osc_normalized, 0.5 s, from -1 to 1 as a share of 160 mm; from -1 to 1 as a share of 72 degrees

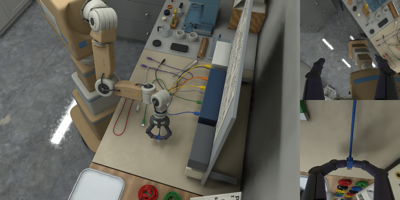R 30 -650 40, -24 -27 -93, 74 -67 0, 10, tips 0 -14 129, 0 12 130. L 358 197 556, 0 0 -100, 0 -100 0, 126, tips 0 75 146, 0 -74 147. Base. Camera -298 -1099 1177, 31 48 -82, 82 -57 -3

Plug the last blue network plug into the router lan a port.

[0.390, -0.102, 0.473, -0.025, 0.010, 0.441, 1.00, 0.000, 0.018, -0.011, 0.000, -0.023, -0.021, 0.003, -0.001, -0.001, 0.000, 0.000, 0.000, -1.00, 0.000, 0.000, 0.000, 0.000, 0.000, 0.000, 0.000, 0.000, 0.000]
